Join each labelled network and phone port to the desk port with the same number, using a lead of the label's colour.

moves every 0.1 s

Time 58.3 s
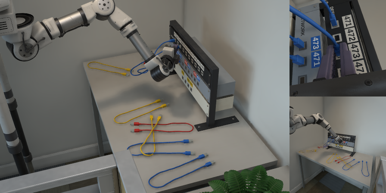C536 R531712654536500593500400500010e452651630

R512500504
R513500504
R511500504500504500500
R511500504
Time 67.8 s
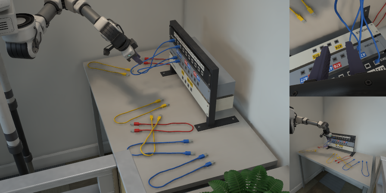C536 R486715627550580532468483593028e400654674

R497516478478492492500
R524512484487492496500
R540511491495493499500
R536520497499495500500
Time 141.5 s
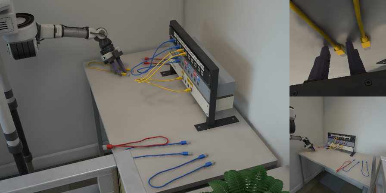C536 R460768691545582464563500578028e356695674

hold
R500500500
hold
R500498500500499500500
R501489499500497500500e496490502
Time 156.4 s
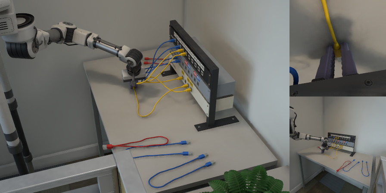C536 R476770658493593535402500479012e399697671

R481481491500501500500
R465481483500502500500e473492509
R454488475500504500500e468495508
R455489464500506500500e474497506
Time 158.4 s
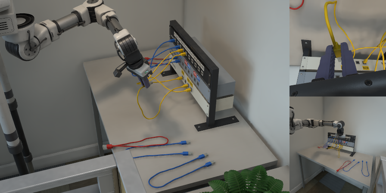C536 R497715582528593522438500579012e440661650

R559475507500515499500e508489489
R559479514500512499500e508493489
R557482517500511499500e509504490
R551491517500510499500
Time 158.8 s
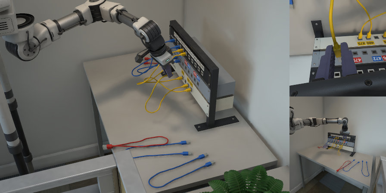C536 R521706586532593516454500589012e444659645

R544500515500509499500
R537508513501508499500
R531513511501507499500
R526517510500506500500
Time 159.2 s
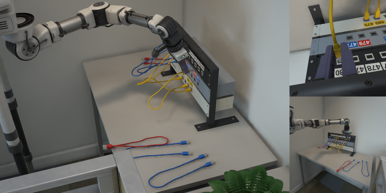C536 R537707591534593513466500594012e448663640

R522518508500506500500e505507493
R513512505e504503495
hold
hold
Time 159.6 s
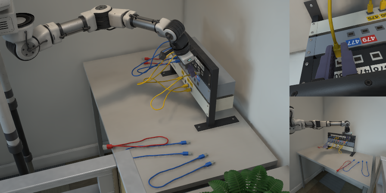C536 R543712593534593511471500596012e449665638

hold
hold
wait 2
R503499499
R506499498
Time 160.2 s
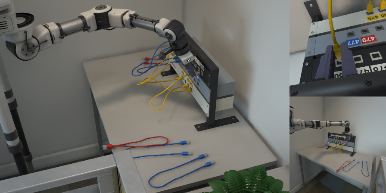C536 R543712593534593511471500596012e449665638

R508500498
R508502500
R507502502500500499500
R507501503
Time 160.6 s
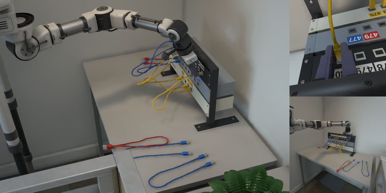C536 R546712593534593511471500596012e451665636

R505500502
hold
hold
R505500502500500499500
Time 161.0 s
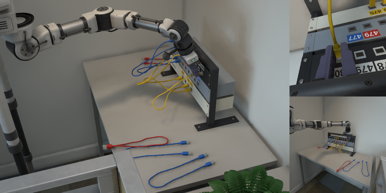C536 R547712593534593511471500596012e451665635

R509500503501500498500
R510500503
R511500504
R510500503
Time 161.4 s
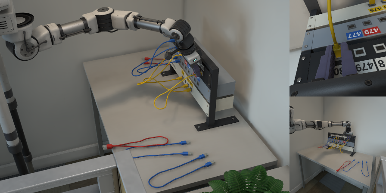C536 R549712593534593511471499596012e452665634

R509500503500500497500
hold
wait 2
R504500501500500498500
R500500500500500499500
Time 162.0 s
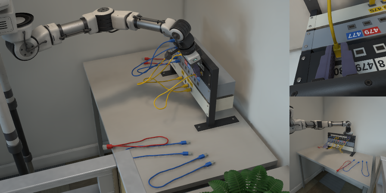C536 R549712593534594511471499596012e452666633

hold
R500500500
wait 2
R500500500500500500510
R500500500500500500506
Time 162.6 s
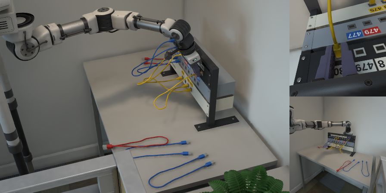C536 R549712593534593511471500596012e452666634

hold
hold
hold
hold
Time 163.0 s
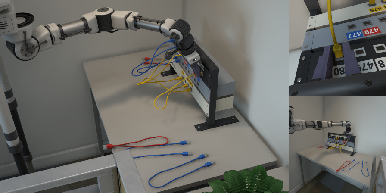C536 R549712593534593511471500596018e452666634

hold
hold
R497493499
R491481497500501500500e496487505
R483476492500505500510
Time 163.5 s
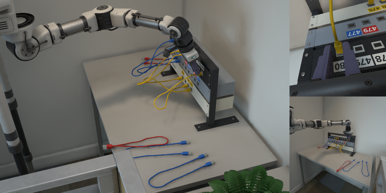C536 R547707592535593511472500596018e451664635

R475479487500511500500
R468488480499518500500
R462496475499523501500e485500521
R457501472500527501500
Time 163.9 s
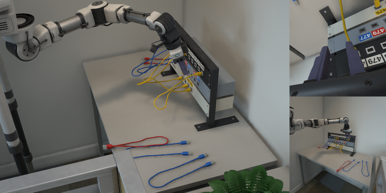C536 R533704584536593501499500600028e446662643

R456502471500529500500
R457503471500530500500
R458505473500530501500e488508515
R461507475500529501500e490509512
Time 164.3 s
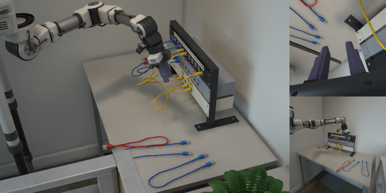C536 R515705573533593487540499592028e441665650

R464508477499529501500e492510509
R467511480500529501500
R470510483500530500500
R471512485500530500500
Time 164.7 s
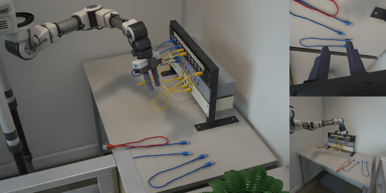C536 R502709565524594474574499567028e438670653

R473513487500529500500
R475514487500529501500e499512500
R475515487500529501500e500511499
R475514487500529500500e501511498
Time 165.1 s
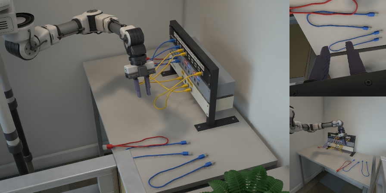C536 R491715559511594467595500531028e437675654

R474514488500529500500e501511498
R474514488500529500500
R475514488500529500500
R475514488500529500500
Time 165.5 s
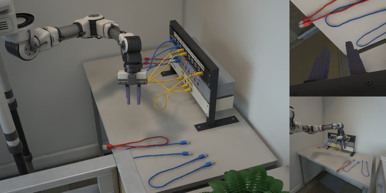C536 R480721554496594466599500489028e437680652

R475514489501529500500
R475515489501529499500e508506490
R476516489500529499500e508507489
R478517491500528500500e508507489
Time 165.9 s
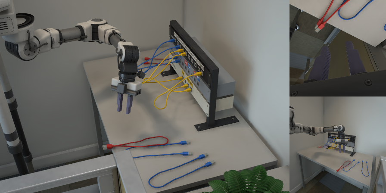C536 R470728550484594471586500450028e440684648

R481517492500525500500e508507488
R485516494500522500500e507506490
R487516495500520500500
R489516496500518500500
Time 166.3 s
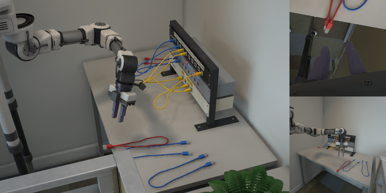C536 R464734547475594478566500425028e443687644

R490516496500518499500
R491516498500518499500
R491518498500518500500
R491519498500518500500
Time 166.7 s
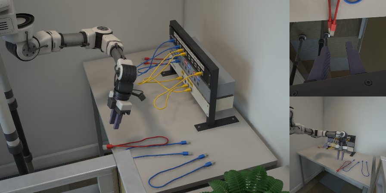C536 R460742546470594485545500411028e445690640

R492519498500518499500e506502490
R493517498501517499500
R494515499501515499500
R495511499500511500500
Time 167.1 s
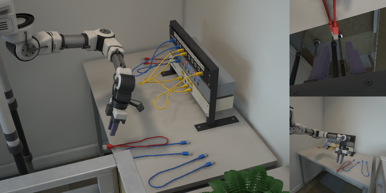C536 R457748546469595493523500403028e448691636

R497506500
hold
hold
hold
R499508499499503506500
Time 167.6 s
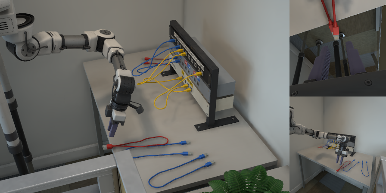C536 R457749546468595493520500402028e448692635

R497516499498506512500
R495523499497508517500
R494524500497508519500
R494524500498507518500
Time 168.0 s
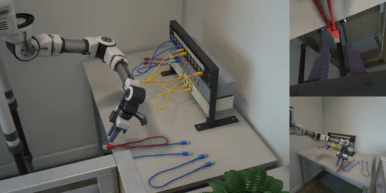C536 R455757545448585494511500401028e448700630

R496523500499506514500e503514482
R497522500500504508500
R497519500500502503500
R498512500500501501500
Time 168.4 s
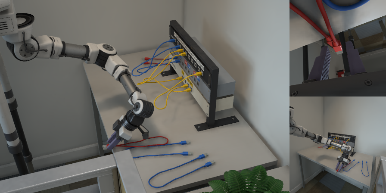C536 R454766545436577497504500400028e448705625

hold
hold
hold
hold
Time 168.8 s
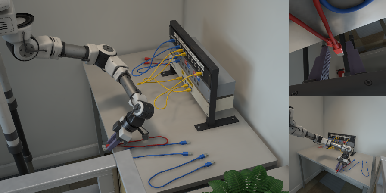C536 R453767545435576497504500400028e448706624

R501502500
R501500500500500499472
hold
hold
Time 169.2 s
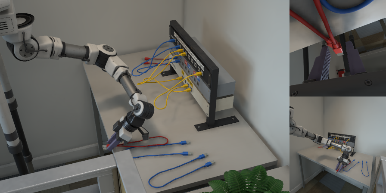C536 R454767545435576498504500400028e448706624

hold
hold
hold
hold
